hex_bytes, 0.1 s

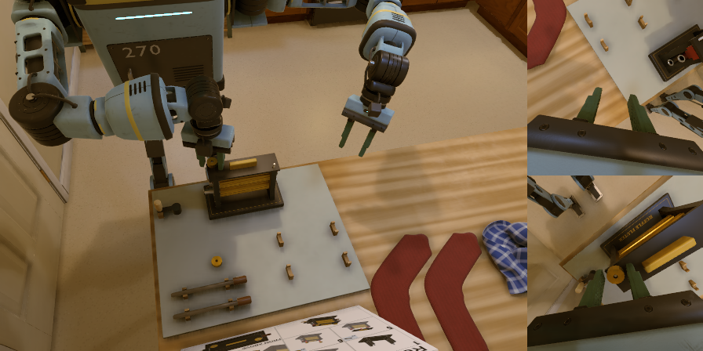R -98 707 560, 1 100 0, 98 0 -18, 37. L 260 692 613, -22 91 -36, -86 -1 52, 44. Base. Camera 872, 4 80 60, 100 -4 0

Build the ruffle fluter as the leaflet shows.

8017FA80780A80457BAAC80080080080080080099B800800800
